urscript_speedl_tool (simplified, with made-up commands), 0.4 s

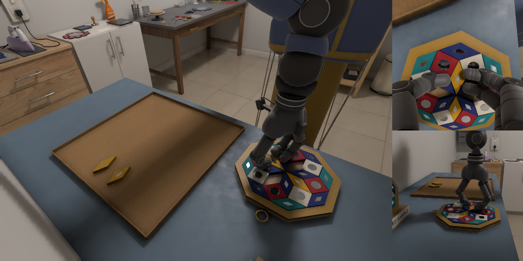R 187 437 384, -1 100 0, 86 1 51, 22, tips 0 -25 160, 15 19 160, -15 20 161. Camera 461, -3 64 77, 100 5 0

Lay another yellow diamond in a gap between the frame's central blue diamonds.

speedl(in_tool([0.000, 0.000, 0.000, 0.00, 0.00, 0.00]), a=5)
rq_move(201)
set_thumb([0.000, -0.005, -0.002])
set_index([0.000, 0.014, 0.000])
set_middle([0.000, 0.012, -0.003])
